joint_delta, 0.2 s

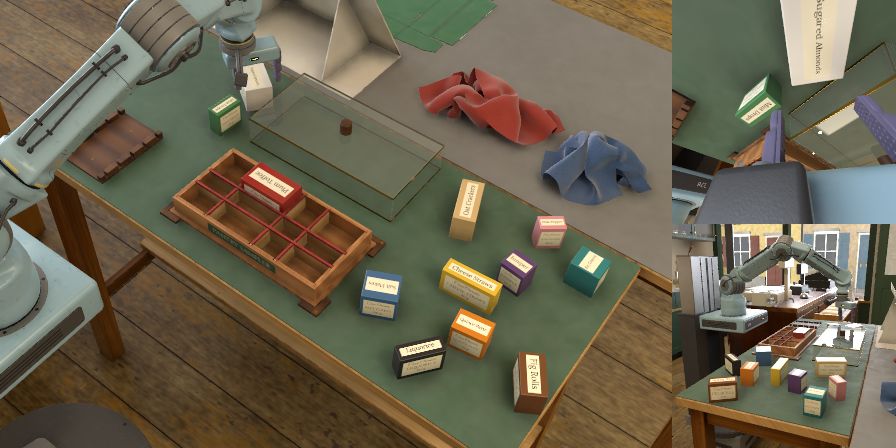R joints 18 58 37 76 -56 68 -50, 683 12 97, 0 0 -100, 84 -55 1, 70. Torso joints 581. Base. Camera -273 -897 1219, 53 37 -76, 60 -80 3

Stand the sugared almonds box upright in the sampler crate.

R468519489448503528512500 B500500500
